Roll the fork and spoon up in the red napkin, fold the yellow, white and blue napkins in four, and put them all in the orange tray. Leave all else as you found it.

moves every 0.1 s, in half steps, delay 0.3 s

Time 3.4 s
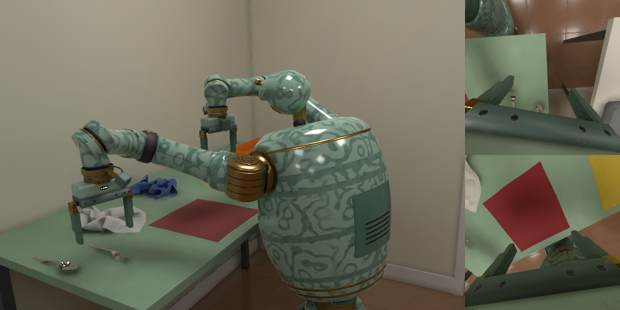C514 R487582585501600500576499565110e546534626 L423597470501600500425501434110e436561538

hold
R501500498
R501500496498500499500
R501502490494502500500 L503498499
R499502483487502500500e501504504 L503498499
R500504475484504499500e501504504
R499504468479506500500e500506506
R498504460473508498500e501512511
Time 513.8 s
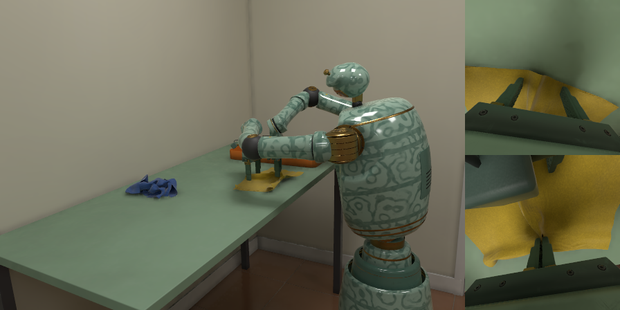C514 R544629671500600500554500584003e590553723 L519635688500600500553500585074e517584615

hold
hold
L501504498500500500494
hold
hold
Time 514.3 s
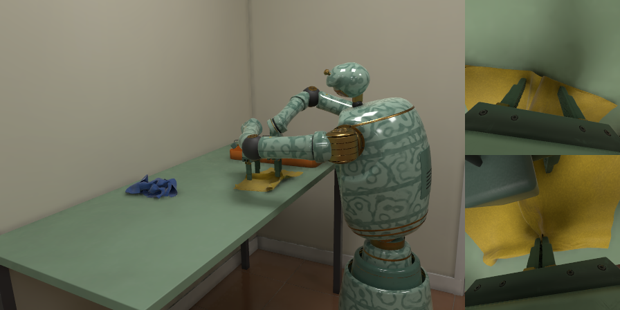C514 R545629671500600500554500584003e590553723 L519635688500600500553500585064e517584615

L503504499498500499492
hold
hold
L501504498500500500493
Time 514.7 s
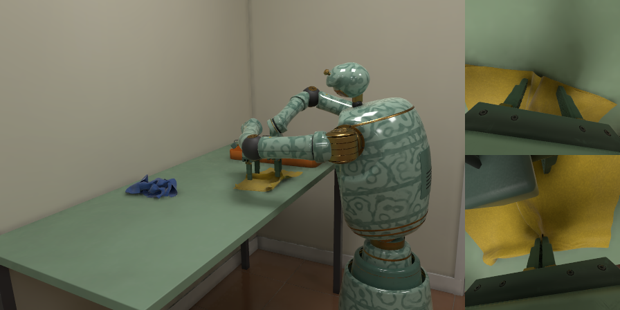C514 R545629671500600500554500584003e590553723 L519635688500600501553500585051e517584615

hold
hold
L500504500498500499492
hold
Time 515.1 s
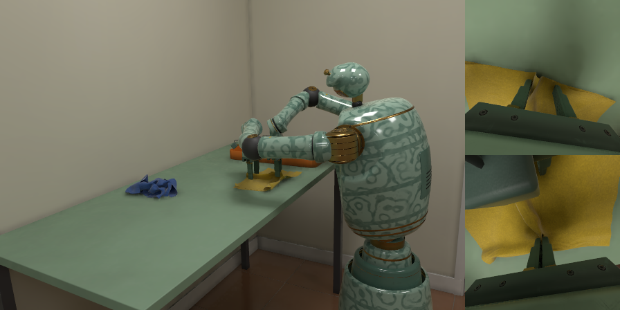C514 R545629671500600500554500584003e590553723 L519635688500600500553500585044e517584615

hold
L501504498
L501504498500500500493
hold
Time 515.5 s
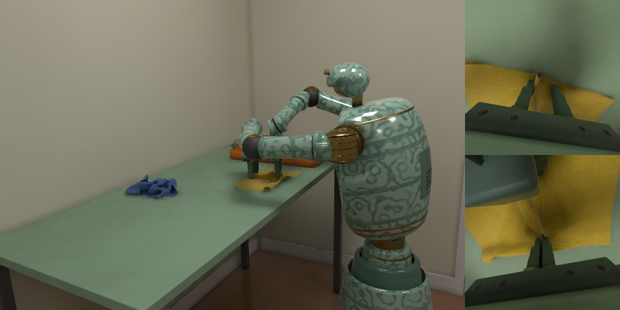C514 R545629671500600500554500584003e590553723 L519635688500600500553500585036e517584616

hold
hold
L500504500500500500492
hold
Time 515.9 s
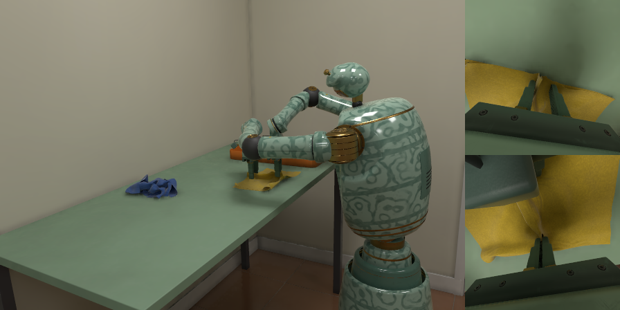C514 R545629671500600500554500584003e590553723 L519635688500600500553500585029e517584616

L501504498
hold
L501504498498500499492
hold
hold
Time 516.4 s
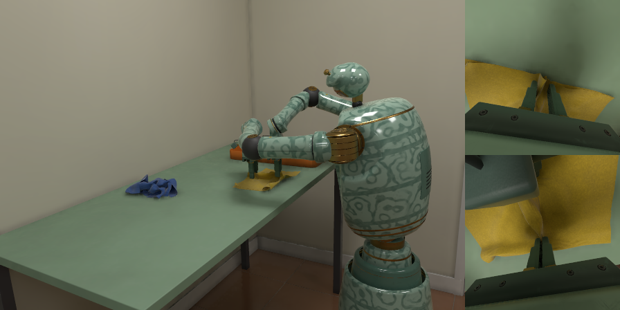C514 R544629671500600500554500584003e590553723 L520635688500600501553500585014e517584615

hold
L500504500500500500495
hold
hold
hold
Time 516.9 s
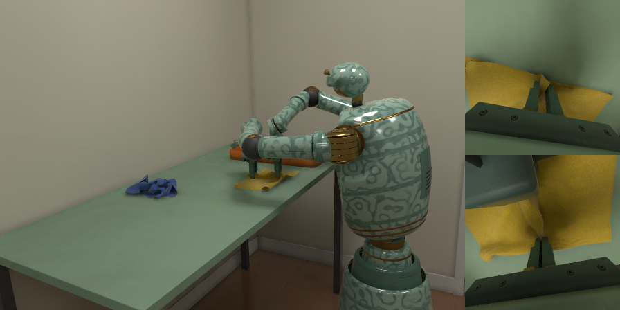C514 R544629671499600500554500584003e590553723 L520634688500600500553500585008e517584616

L501504498500500500495
hold
hold
hold
hold
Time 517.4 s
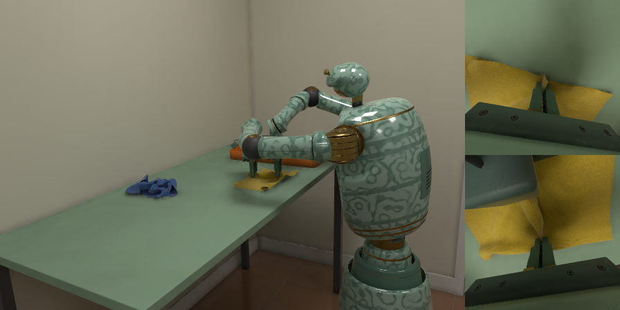C514 R544629671499600500554500584003e590553723 L520635688500600500553500585004e517584615

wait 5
R501490498 L500490500
R503482499 L498476499
R503478499 L497464501
R503478497 L499462502
R503478497 L500462500
R503480499 L498464499
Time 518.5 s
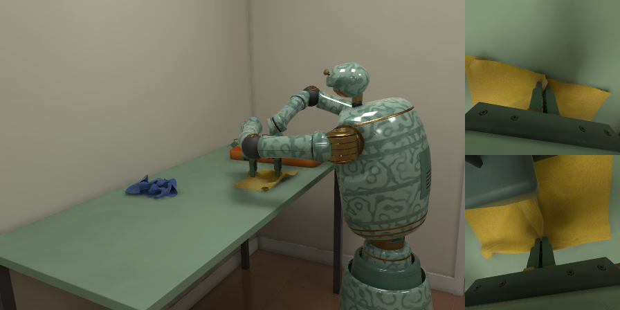C514 R544626671499600500554500584003e591551723 L519631688500600500554500584004e517581616

R504488499 L498476499
hold
R503500499
hold
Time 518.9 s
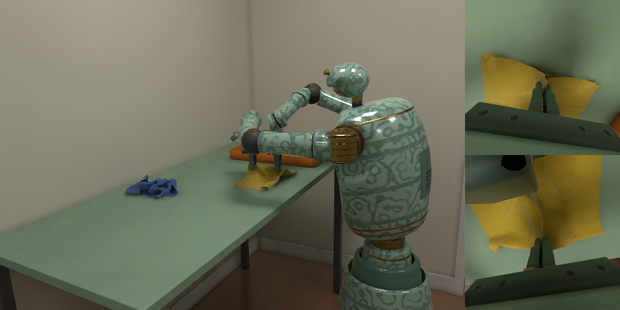C514 R545623671499600500554500584003e592548723 L519624688500600500554500584004e517577616

hold
hold
hold
R503484497 L497484501
R503466497 L497466503
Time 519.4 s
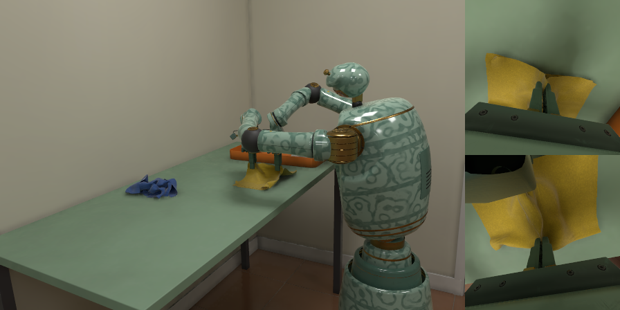C514 R545622671499600500554500584003e592548723 L519624688500600500554500584004e517577616

R503452497 L497454503
R505450497499500497500 L495450503
R505446497 L495446503
R505442497 L495442503
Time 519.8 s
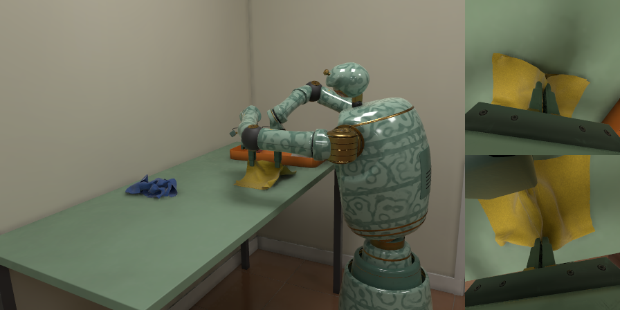C514 R545617671499600501554500584003e593545722 L519619689501600500554500584004e518573617

R506434495 L495432503
R506426495 L493422502
R506426495 L494424500
R506434495499498497500 L494434500
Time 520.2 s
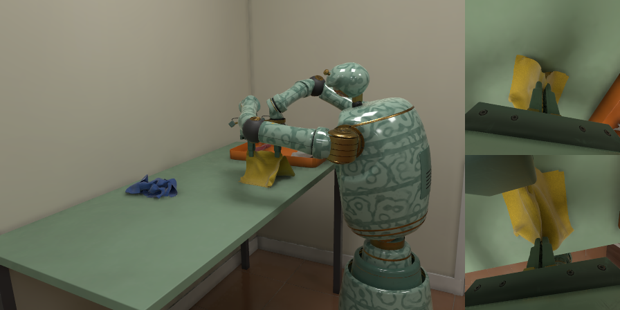C514 R545604671499600501554500584003e596538721 L519607689501600500554500584004e519565618

R508454502499492497500 L491452501501492503500
R510472509498486499500 L491470501501484504500
R512482516498480499500 L489480501501480504500
R512484516501478498500 L489480501503478505500
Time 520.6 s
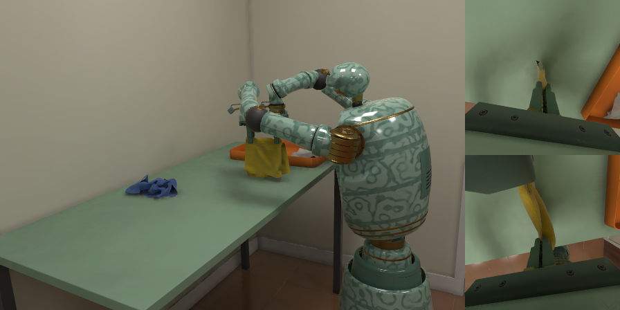C514 R545591672499600501551500586003e599532719 L518593689501600500551500586004e522557619

R511484518501478498500 L488480498503476505500
R511484518501476498500 L489482496503476505500
R512484523500474500500 L490482497503474505500
R511484524503472499500 L490482497503472505500
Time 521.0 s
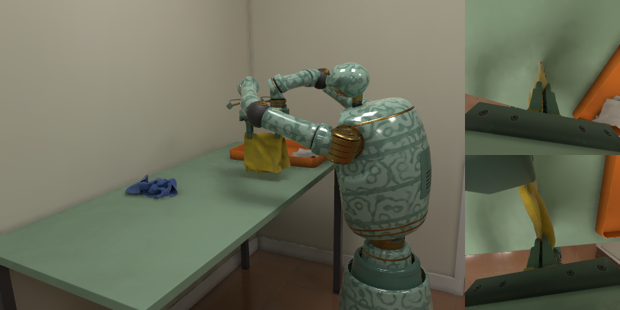C514 R546587676497600501537500593003e602533722 L517589689499600501537500593004e523553619

R511482526503472499500 L489480494503470505500
R511484526503470499500 L489482494503470503500
R510486528503470499500 L491484495503468503500
R507490532503470499500 L491488495503468505500
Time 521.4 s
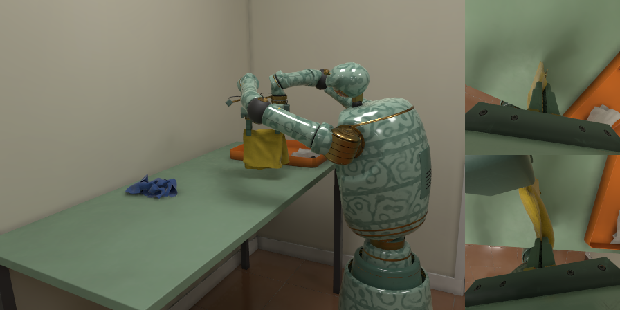C514 R547584681495600502520499598003e605534727 L516586689497600502521498598004e524550617

R507494532504468499500 L492490493503468505500
R505494531504468499500 L492492493503466505500
R504494533504468499500 L494494492503466505500
R504494535505468497500 L496494492503466505500
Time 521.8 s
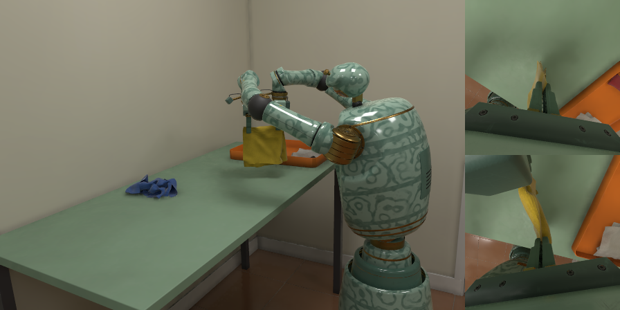C514 R547582688493600503499497600003e607537731 L516584688496600504499496600004e524547616

R502496534505466497500 L496494492503466503500
R500496534504468499500 L496494492503466503500
R500496534506468500500 L498494493503466505500
R499494535507468498500e502522515 L500492494505466506500
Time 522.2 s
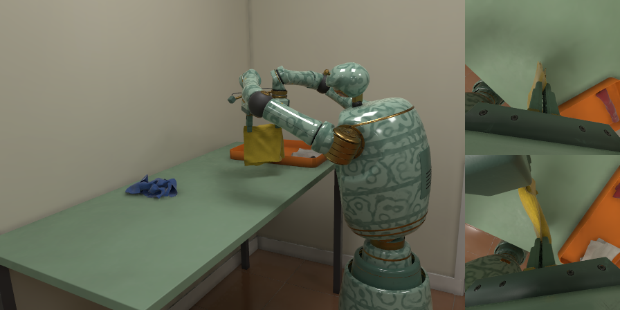C514 R546580695491600504473494596003e608540735 L517583687494600505473493596004e525544614

R497494535507468498500 L500494494505468504500
R496496534507470498500 L500494494503468503500
R494498532507470498500 L500496494503468503500
R496500532507470498500 L502498494503468503500
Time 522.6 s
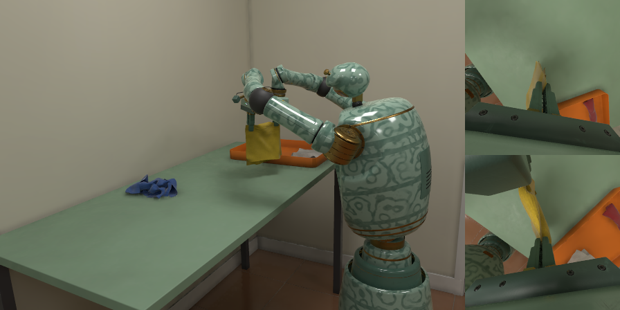C514 R545579701489599505454491588003e608545738 L518581687491599507455489589004e525541611

R494498532509472499500 L504498493503470503500
R494500532509474499500 L504498495503470503500e510480495
R493500529509474499500 L504498495503472503500
R493500529506476500500 L504498495503474503500
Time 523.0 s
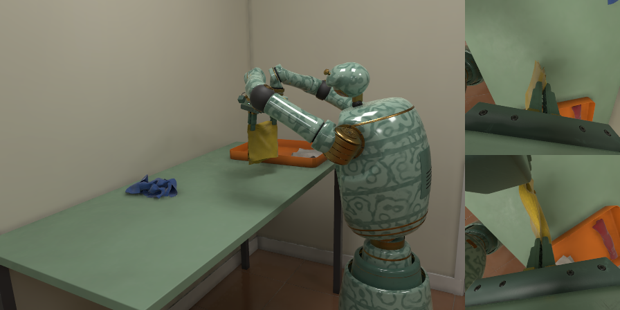C514 R543579706488599506437487576003e608548739 L520581687489599508437487577004e526538610

R494498527506478500500 L504498495501476503500
R494498525507478498500 L503498497501476503500
R495500523509480499500 L503498497501478503500
R495500522509484499500 L503498497502480501500
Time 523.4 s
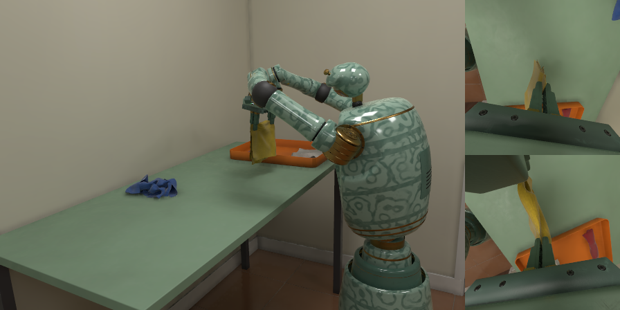C514 R541578711485599507423484562003e607551741 L522581687487599510423484562004e528535609

R497500516507490498500
R501500511 L498498493499494502500
hold
hold
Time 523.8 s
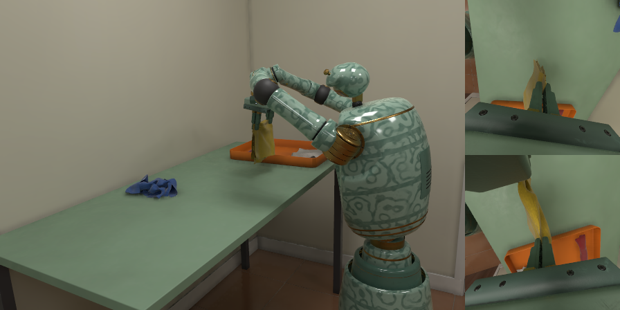C514 R539578713485599508417483553003e606553741 L523581688486599510417483553004e529533610

hold
hold
hold
hold
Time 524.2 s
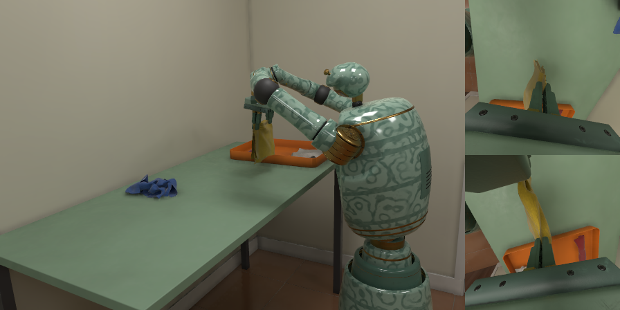C514 R539578713485599508417483552003e606553740 L523581688486598510417483553004e529533609

hold
hold
hold
hold
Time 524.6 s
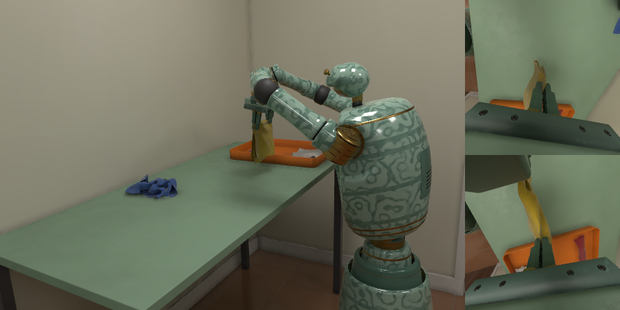C514 R539578713485599508417483552003e606553740 L523581688486598510417483553004e529533609

hold
R502500507 L497498497
R501500504 L498498499
R499500502 L500498500
R500500500 L500496500
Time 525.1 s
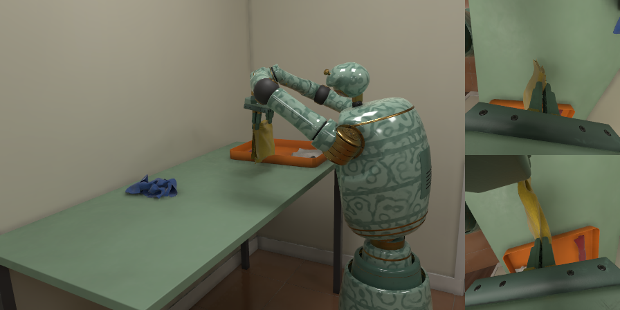C514 R539578713485599508417483552003e606553740 L523581688486598510417483553004e529533610

hold
hold
L503500499
hold
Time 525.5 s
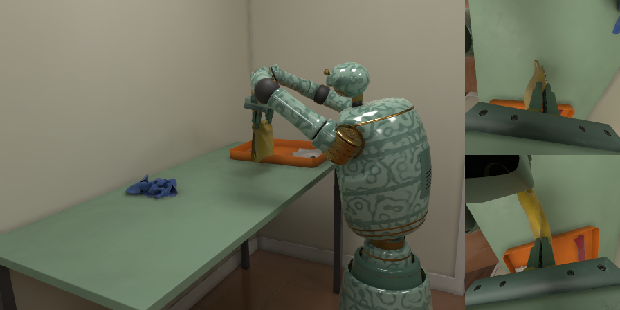C514 R539579713485599509417483553003e606553740 L523580688485598510417483553004e530533611

hold
hold
hold
hold
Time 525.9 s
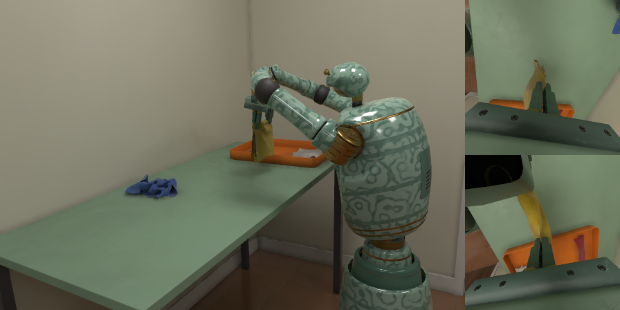C514 R539579713485599509417483553003e606553740 L523580688485598509417482553004e530533611

hold
B500498500
B501490500
B503478500
B504465500
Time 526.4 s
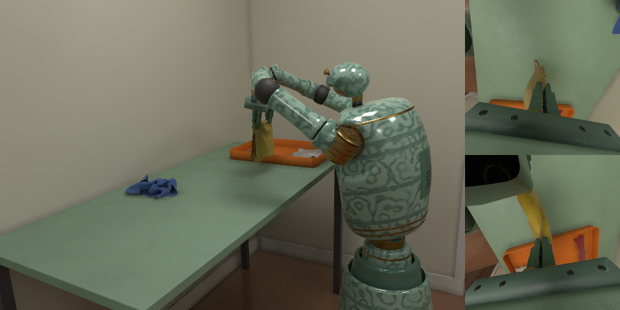C514 R539579713486599509417483553003e606553740 L523580688485598510417483553004e530533611

B506455499
B507446499
L500498500 B507440499
R501500503 B507435500
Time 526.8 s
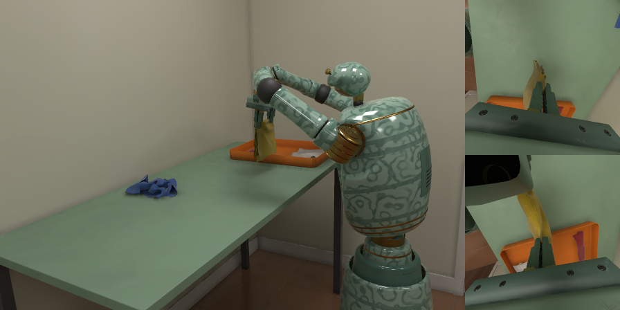C514 R544579723486599509417483553003e612553752 L528580698485598510417483553004e536533623

B508435499
B508436499
B507440499
B507446500
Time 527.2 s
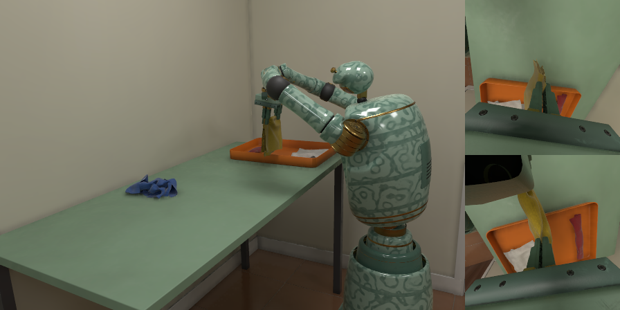C514 R555579747485599509417483553003e624553776 L540580722485598509417483553004e548533647

B506455499
B504465499
B502478500
B501490500
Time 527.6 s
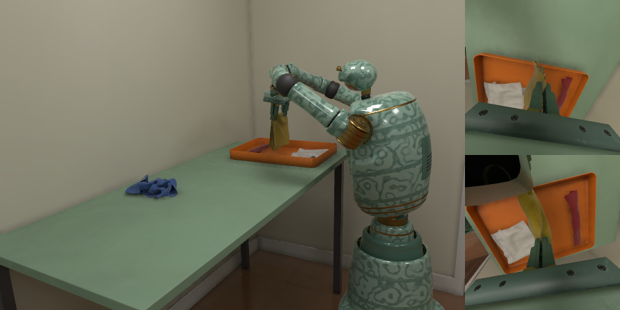C514 R567579771485599509417483553003e634553797 L551580747485598509417483553004e557533668

hold
hold
hold
hold
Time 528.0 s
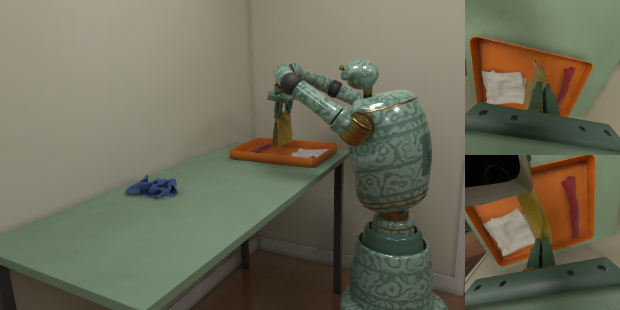C514 R570579776485599509417483553003e637553803 L554580752485598509417483553004e560533674

hold
hold
hold
hold
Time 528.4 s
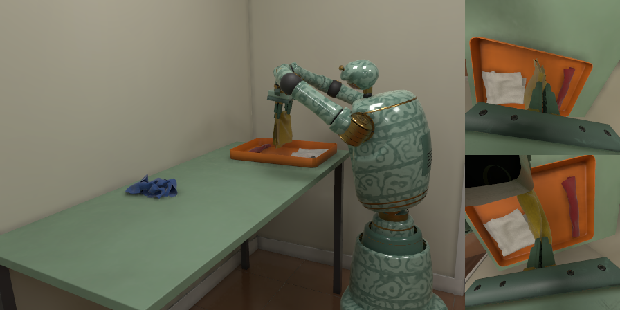C514 R570579776486599509417483553003e637553802 L554580752485598510417483553004e560533674

hold
hold
hold
hold
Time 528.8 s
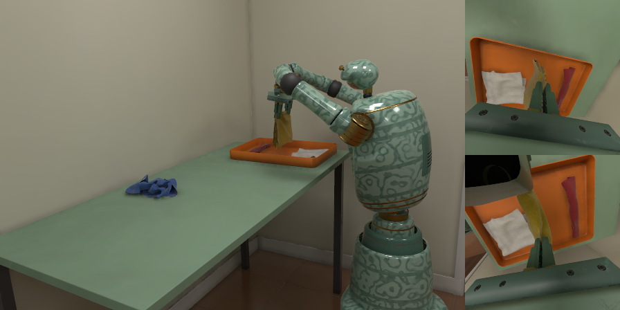C514 R570579776486599509417483553003e636553802 L554580751485598510417483553004e560533674

R476502517505500506500 L476502517504500508500
R451504537508500513500 L449504536508500513500
R438510545510498516500 L436508545510498516500
R443510543512498516500 L441508542511498518500
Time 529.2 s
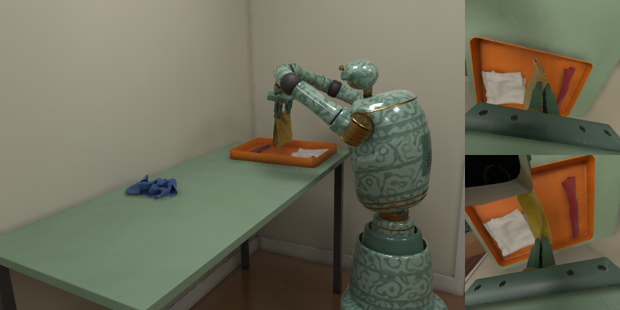C514 R568579777484598510417481553003e636553802 L552580753484598511417481553004e560534675

R448510538514500517500 L446508538511500518500
R453512536513500519500 L452510533511500518500
R453518536511500518500 L452514533511500518500
R455520536512500516500e485548495 L454518534511498518500
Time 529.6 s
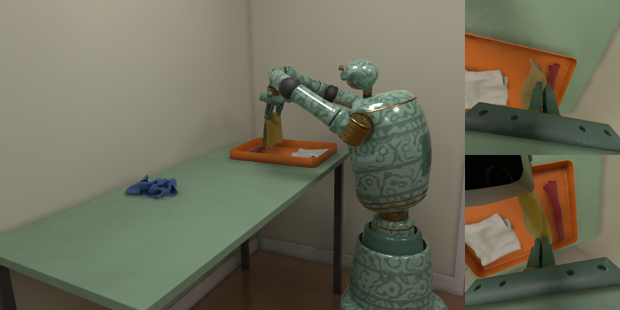C514 R556581786473595517420469551003e631561801 L540582762473595517420468551004e560539680

R460522534512500516500 L456522532510498516500
R463526530512500516500 L460524527510500516500
R469528524512500516500 L468526521509500518500e496512505
R478526516510500514500 L476524516509500518500
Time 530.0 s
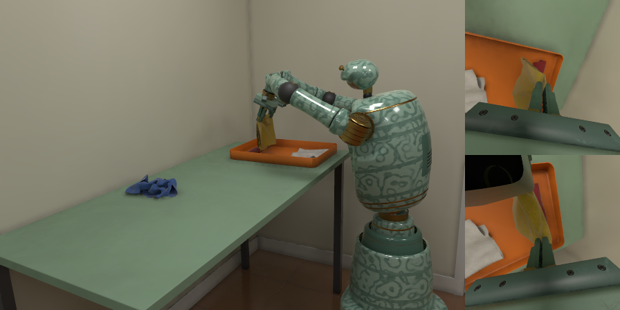C514 R545586794461589524425454548003e628570800 L529587770462589524424455547004e559544684

R491522510508500509500 L489522507507500511500
R499522504 L497522501
R502522501 L501520498
R504520499 L501518496
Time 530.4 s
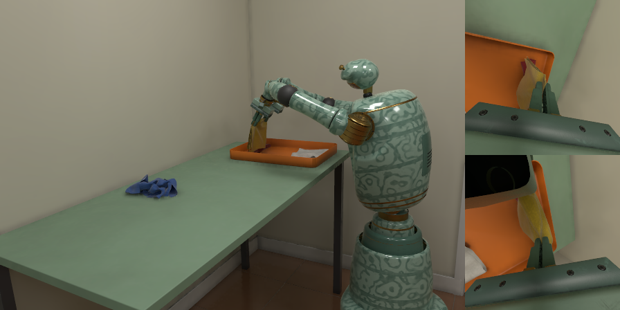C514 R541590797454584529429446545003e628576800 L526592773454584529429446545004e558547684

R504520499 L503520497
R507524498 L504522495
R513528493 L509528490
R520534490499500497500 L517534486498500499500
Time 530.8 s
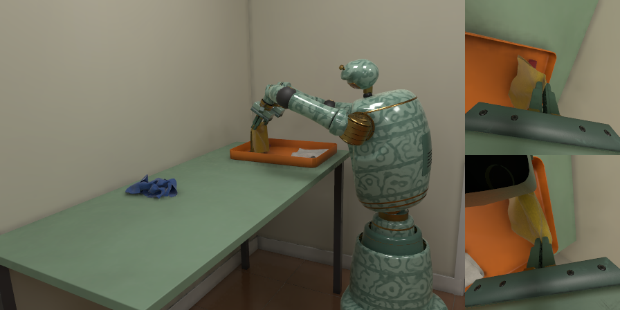C514 R541595797454584529429446545003e629579801 L526596773454584529429446545004e557548684

R528540484 L527538481497500497500
R536544478499500497500 L537542476
R543544476499500497500 L540544473499498497500
R544544474499500496500 L543544471499498497500e495492488
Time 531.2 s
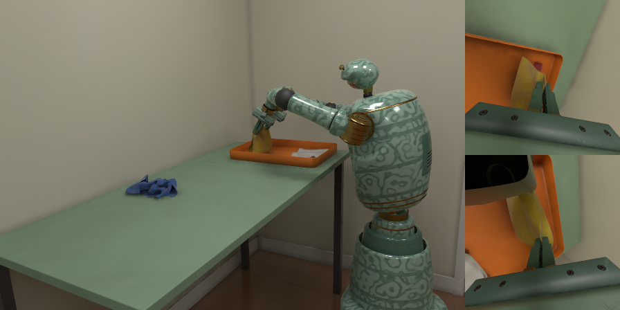C514 R545603794455585528429447545003e632584803 L530605770455585528428447546004e555550682

R543542476499500496500 L542542473497500497500
R541540475497500495500 L540540473495500496500
R542538473497500495500 L541538471495500494500
R544538474497500495500 L543538471497498495500
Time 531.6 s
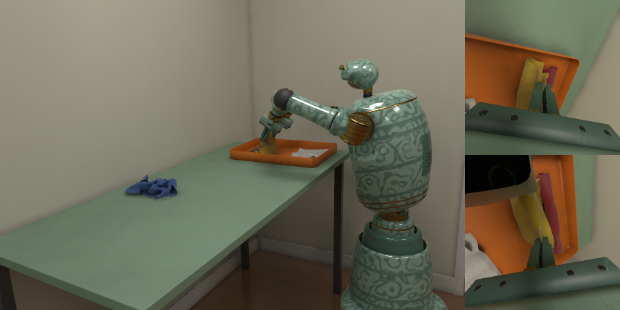C514 R553611789456586527428448546003e637589807 L538613765456586528428448546004e554549679

R544536474497500495500 L542534473497498495500
R543534476497500495500 L542532473497500495500
R541532475497500495500 L542530473497500495500
R539528475497500495500 L540528473497500497500
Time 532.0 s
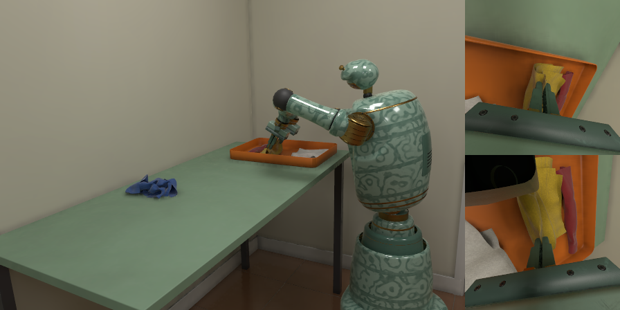C514 R563620783459588525426452547003e642592809 L547622759460588525426452547004e553549678

R537524476497502495500 L537524476497500497500
R533520481497502495500 L532520479497500497500
R526514485499500496500 L524514483497500497500
R518508489 L518508489497500497500
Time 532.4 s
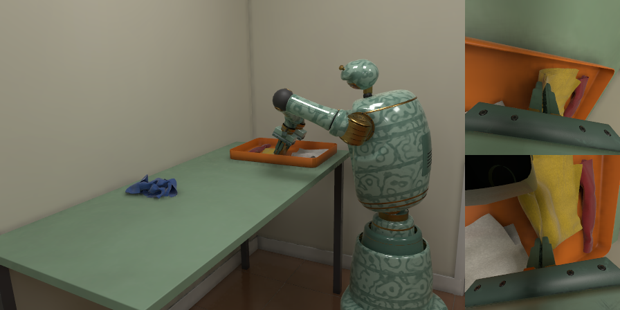C514 R570626779461589524425455548003e645594811 L554627754462589524425455548004e553549678

R513504493499500497500 L511504493
R510502495499500497500 L508502494499498497500
hold
hold
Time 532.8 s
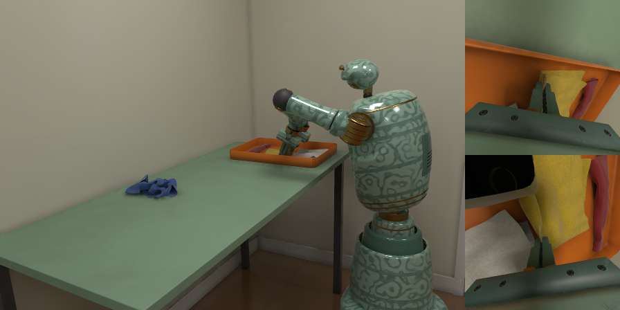C514 R574628776463590523424457548003e646594811 L558629752464590523424457549004e553549678

L501498498
hold
R502498501500500500510 L501498498500500500510
R502498501500500500508 L501498498500500500507
R503496499500500500509 L503496499500500500511
R501494498 L503494499
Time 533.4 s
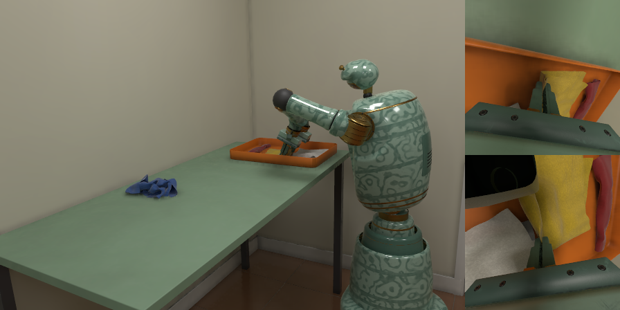C514 R574628776464591522423458548003e647594811 L559629751464591522423458548004e553549678

R503492499500500500520 L503492499500500500519
R503492497 L503492499
R506490495 L505490497
R511488493 L511488493
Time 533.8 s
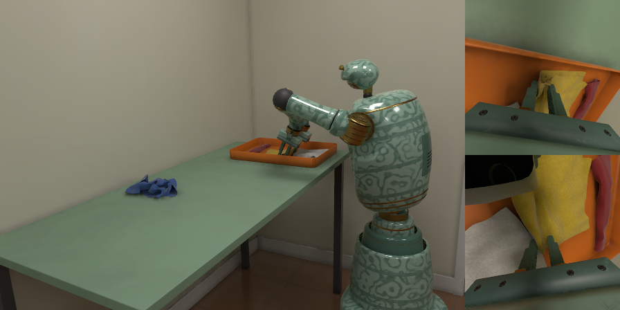C514 R574627776464591522423458548032e647593812 L559629751464591522423458548032e553549678

R516486490 L516486488
R524482484e501488504 L524482484
R527476481500500500504e501482504 L530476484500500500504
R531458480 L533458481
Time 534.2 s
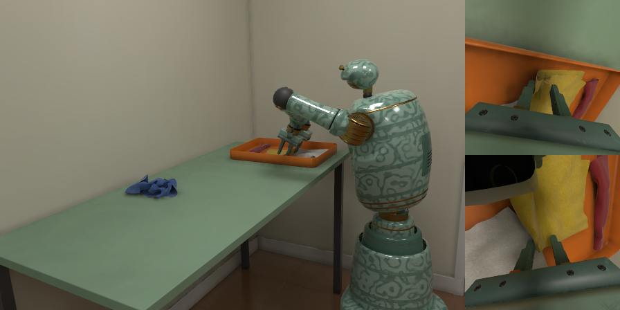C514 R576625775464591522423458548033e647591812 L560627750464591522423458548032e553546677

R531438482 L531440480
R523436488496500492500 L519436481496500492500
R512442495492500485504 L504440480492500485504
R508448502489500482500 L491448476489500482500
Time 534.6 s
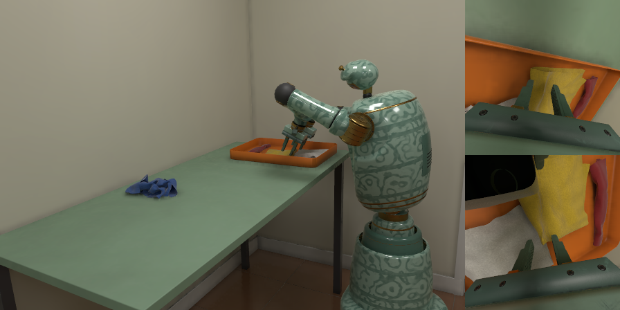C514 R582619772464591522423457548037e647584814 L566620747464591522423458548036e556539675

R509452505489500482500 L486452466489500482500
R514456509489500482500 L480456456489500482500
R513462511488500484500 L478464451490500484500
R508476507493500489500 L485478468493500489500
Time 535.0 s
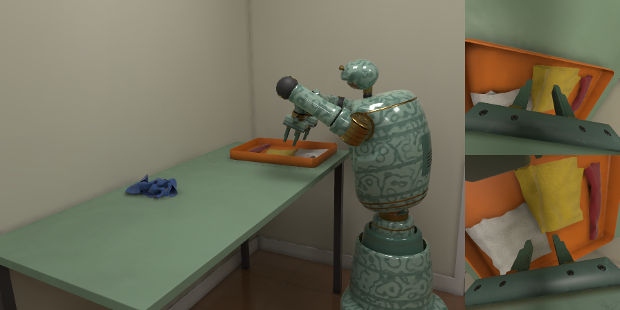C514 R585606771474595516419470551041e647572813 L566607741475595516419470551040e555535666

L495492488497500495503
hold
hold
hold
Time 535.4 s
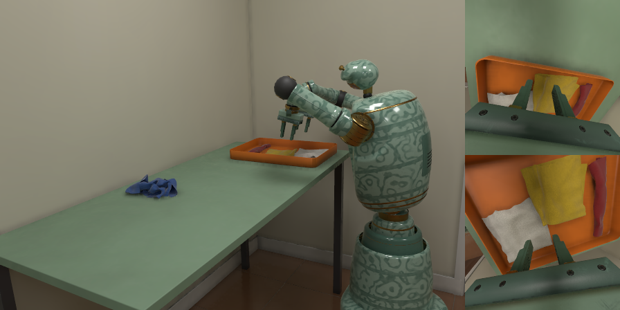C514 R587600772482598511417479552041e648567813 L563602734483598511417479552042e552535659

L501498498
hold
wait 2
B500502500
B501507500
